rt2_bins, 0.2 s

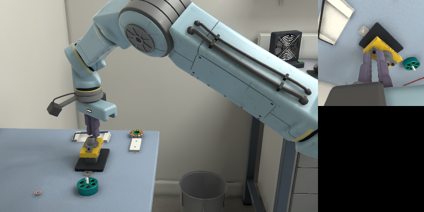R 583 -346 71, 0 0 -100, -80 60 0, 10. Base. Camera 360 487 502, 6 -92 -40, -100 -6 -1

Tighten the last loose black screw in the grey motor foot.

0 128 129 128 128 128 220 220 128 128 128
